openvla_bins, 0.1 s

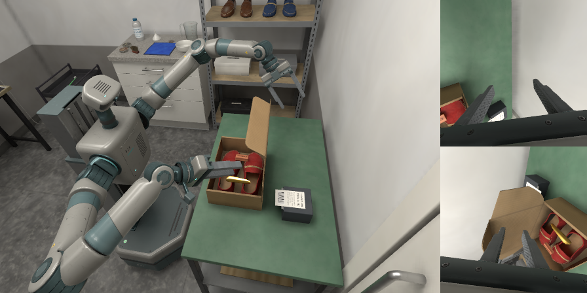R 46 74 815, 84 -2 55, -46 52 72, 40. L 329 -211 1102, 56 80 21, 78 -43 -46, 92. Base. Camera 929, -7 -70 -71

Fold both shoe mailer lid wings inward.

135 141 118 128 127 139 159 128 128 128 128 128 128 184 128 128 128
